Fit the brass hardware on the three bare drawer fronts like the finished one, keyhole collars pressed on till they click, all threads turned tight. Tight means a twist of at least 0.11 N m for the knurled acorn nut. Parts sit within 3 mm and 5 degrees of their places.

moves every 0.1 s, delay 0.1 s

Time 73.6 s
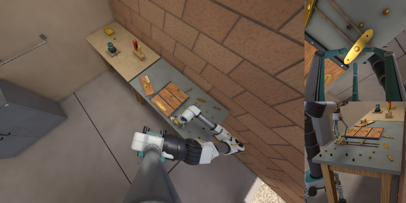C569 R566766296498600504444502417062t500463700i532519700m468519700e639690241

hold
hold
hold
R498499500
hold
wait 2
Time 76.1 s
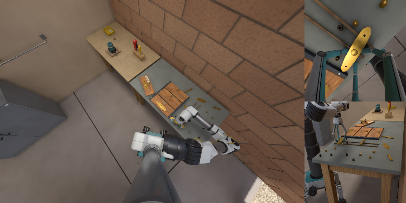C569 R566775295499600499438499422052t500467700i528516700m472517700e636695241

Rt500518495i483490495m519488494
Rt500519495i483488495m519486494
Ri486488495m514488494
Rm511488496
hold
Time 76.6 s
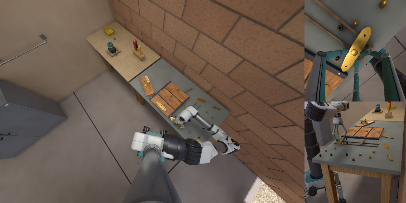C569 R566775295499600499438499422037t500470699i516515697m484515697e636695241

hold
R499493502
R499486508
R499478520500501500500
R499474534500502499500
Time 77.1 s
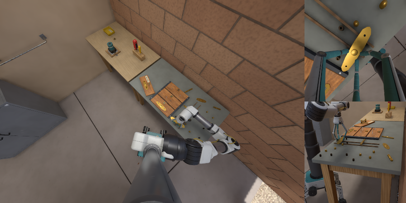C569 R566772297499600499437499422035t500470699i515515696m487516697e636695243

R499472552
R499474566500503499500i494490497e486510547
R500476577500503500500
R500479582501504500500
R500482584501504499500
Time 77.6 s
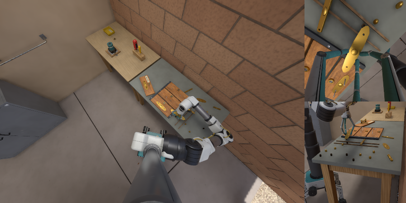C569 R566764317499600498435498424034t500470699i514515696m487516697e632699256

R500485584501504499500
R500488585501504499500
R500490585501504499500
R500492585
R500494583501503499500
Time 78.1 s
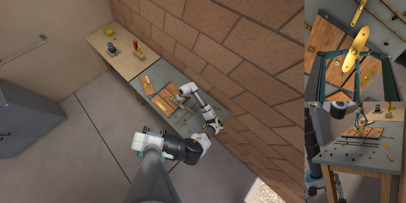C569 R567759353500600498431499428034t500470699i514515696m487516697e618700282

R500496577502503499500i495489497m506486496
R500498568502503499500
R500500554
R500501541501502499500
R499502526
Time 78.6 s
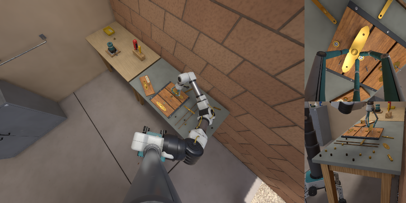C569 R567759376500600499428499430034t500470699i514514696m487516697e608697296

R499503516
hold
hold
R499499500501500500500
hold
hold
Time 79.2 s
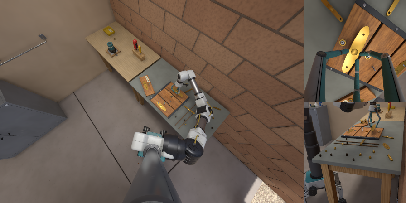C569 R568761382501600499428500431034t500470699i514514696m487516697e604695301

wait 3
Ri495488497m505485496
hold
hold
R498499503496503496500
R498500506493506493500
R497499506493506493500
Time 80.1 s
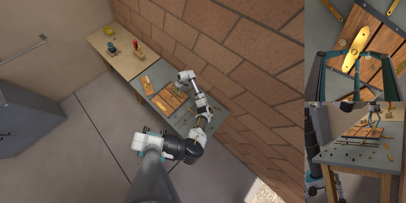C569 R568761382502600498427500432034t500469699i514514696m487515697e602694303

hold
hold
Ri496488497
hold
hold
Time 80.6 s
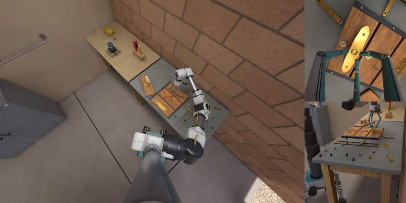C569 R568761383507600493424500435034t500469699i514514696m487515697e599693306

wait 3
R499499500
R498500500i497487497
R498501500500499500500
R498503499
R499505499
R499506499i496488498m504485497
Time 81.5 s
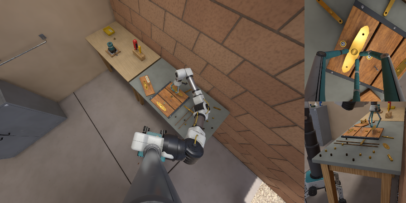C569 R568762383507600493424500435034t500469699i514514696m488515697e599693306

R499506499
R499506499
R499506499
R499507499
R499507499
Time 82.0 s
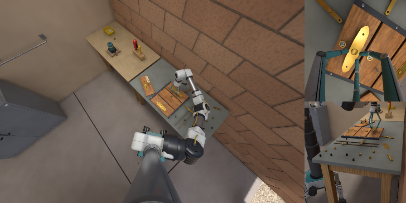C569 R568765383507600493425500434034t500469699i514514697m487515697e598694306

R499507499
R499507499
R499508499i498487497
R499508499
R499498499t499515496i495483496m503501499
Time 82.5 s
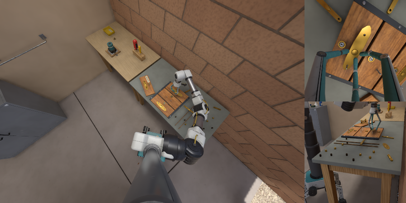C569 R568767384507600493424500435027t500472698i515516697m491501694e597695306

hold
hold
hold
hold
hold
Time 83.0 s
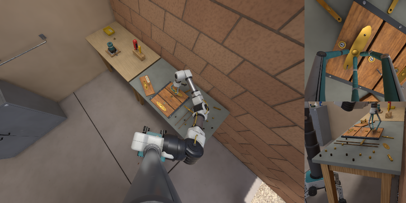C569 R568767384507600493424500435026t500472698i515516697m493504694e598695306

hold
R498500498
R498502498
R498505498
R498507498i495482495
R499498499500500500500
R499498499
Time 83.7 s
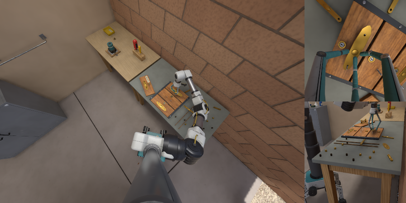C569 R568768384507600493424501435026t500471698i515515696m493504694e598695306

hold
hold
hold
hold
R498498499
R498495498
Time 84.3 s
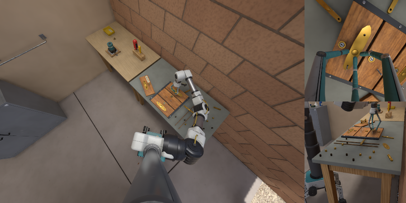C569 R568767383507600493424500435026t500471698i515516696m493504694e598695306

R498492498
R498489498
R498487499
R499487499
R499486499
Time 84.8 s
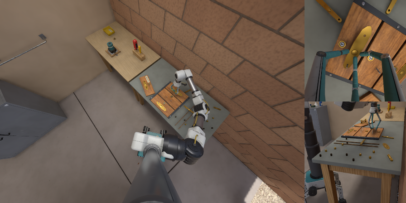C569 R568765383506600493424500435026t500471698i514515696m493504694e598694306

R499486498t499515497i496481496
R499486498
Rt500511498i489500499m507496499
Rt500510499i489503500m508496499
Rt500493505i506510507m492505506
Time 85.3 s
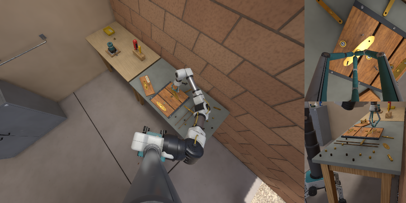C569 R568761383507600493424500435001t500491694i506500693m496502693e599693306

Rt500494505i505506506m494503506
Rt500497503i503503504m497501504
Rt500504501i498499501m502498501
Rt500505500i496498500m505497500
Rt500505500i496498500m505498500
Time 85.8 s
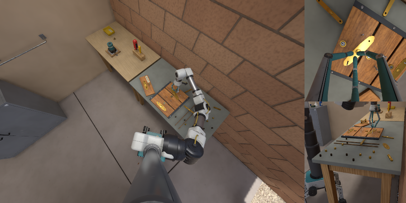C569 R568761383507600493424500435007t500489700i509505700m492504700e599692306

Rt500506500i496497500m505498500
R499498499t500496500i504502500m494503500
R499494499t500489500i510506500m489506500
R499489499t500484500i514508500m485509500
R499481499t500484500i515509500m485509500
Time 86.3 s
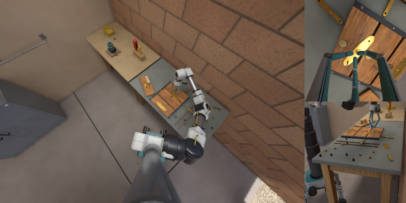C569 R568760383507600493424500435024t500481700i516509700m485509700e599692306

R499476499t500484500i515509500m485509500
R499472499t500484500i515509500m485509500
R499471499t500487500i512507500m488507500
R499474499
R499479499e504487504
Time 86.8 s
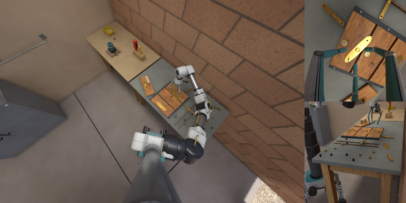C569 R568751383507600493424501435072t500458700i537521700m464521700e601689307

R499485499e505487503
R499490499e505488503
hold
hold
hold
